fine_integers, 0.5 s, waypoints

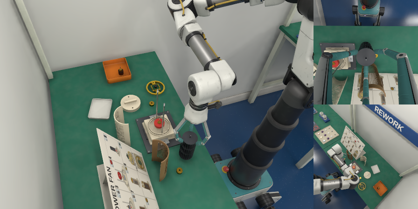R 408 -18 149, 0 0 -100, 46 89 0, 54, tips 0 -33 198, 29 17 199, -29 17 199. Base. Camera 701 428 979, -20 -60 -78, -96 29 3
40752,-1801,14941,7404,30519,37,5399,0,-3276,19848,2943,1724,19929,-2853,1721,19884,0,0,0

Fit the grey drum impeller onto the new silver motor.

37371,-11037,19696,7414,30524,23,3947,0,-1712,19489,890,489,19368,-925,506,19317,-3,13,0
